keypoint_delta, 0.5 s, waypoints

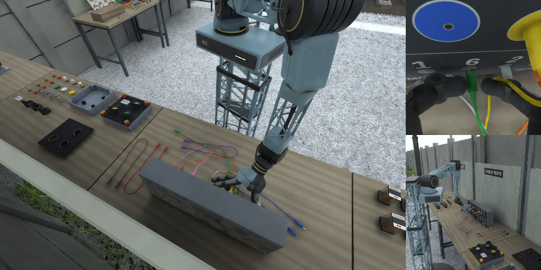R 109 788 258, -50 73 -46, -79 -17 58, 16, tips 0 -20 157, 30 122 160, 0 19 159, -30 125 156. Camera 855, -2 78 62, 100 3 0

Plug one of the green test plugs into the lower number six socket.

R505513516501501504512504492t500504501i500503497m500494501r500500500
